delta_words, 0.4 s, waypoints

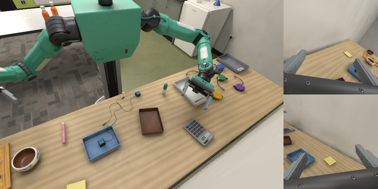R -481 410 277, 86 12 -49, -41 -40 -82, 110. L 273 482 399, -48 14 -87, -86 -27 43, 110. Camera 1542, 4 75 66, 100 -6 0

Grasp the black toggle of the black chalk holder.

R up 39 tipaway 0 L up 1 near 1
